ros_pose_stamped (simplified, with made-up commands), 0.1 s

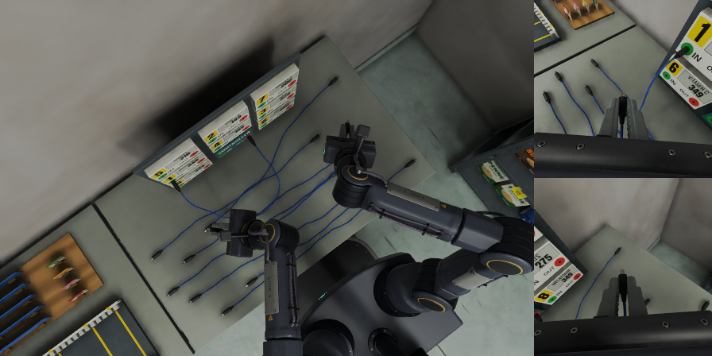R 522 -231 260, 51 -50 -71, -70 -71 0, 11. L 521 178 188, 48 53 -71, 74 -67 0, 10. Base. Camera 436 59 1260, 11 -6 -99, -60 -80 -2
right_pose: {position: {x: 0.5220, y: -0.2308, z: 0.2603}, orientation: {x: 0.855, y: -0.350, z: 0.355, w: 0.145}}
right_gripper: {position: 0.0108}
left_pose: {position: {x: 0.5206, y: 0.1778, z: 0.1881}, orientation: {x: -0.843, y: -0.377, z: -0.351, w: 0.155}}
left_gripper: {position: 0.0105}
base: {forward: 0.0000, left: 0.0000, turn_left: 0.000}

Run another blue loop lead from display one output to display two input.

right_pose: {position: {x: 0.5219, y: -0.2006, z: 0.2816}, orientation: {x: 0.880, y: -0.282, z: 0.365, w: 0.116}}
right_gripper: {position: 0.0000}
left_pose: {position: {x: 0.5265, y: 0.1631, z: 0.2024}, orientation: {x: -0.871, y: -0.306, z: -0.363, w: 0.125}}
left_gripper: {position: 0.0000}
base: {forward: -0.0002, left: 0.0000, turn_left: 0.000}
